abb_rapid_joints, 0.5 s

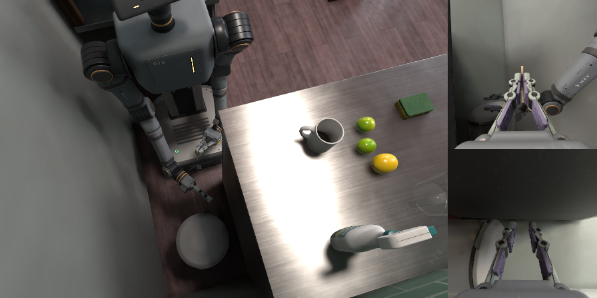R joints -1 -8 44 133 -52 -66, 481 -10 456, 81 58 0, 0 0 100, 26. L joints -22 -7 54 134 -92 17, 273 7 541, 60 -64 48, -71 -70 -5, 3. Torso joints 482. Camera 664 8 1723, -30 9 -95, 27 96 0
T_ROB_R: MoveAbsJ [-0.7,-7.8,44.0,133.0,-52.1,-66.5], vmax, fine, tool0;
T_ROB_R: g_MoveTo 26.4;
T_ROB_L: MoveAbsJ [-22.0,-7.1,54.4,134.0,-91.9,16.9], vmax, fine, tool0;
T_ROB_L: g_MoveTo 3.1;
Set_torso [482.2];

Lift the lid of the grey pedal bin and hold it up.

T_ROB_R: MoveAbsJ [0.7,-7.7,40.9,134.3,-53.3,-68.1], vmax, fine, tool0;
T_ROB_L: MoveAbsJ [-20.9,-7.0,52.3,134.1,-92.6,16.0], vmax, fine, tool0;
T_ROB_L: g_MoveTo 0.0;
Set_torso [428.4];
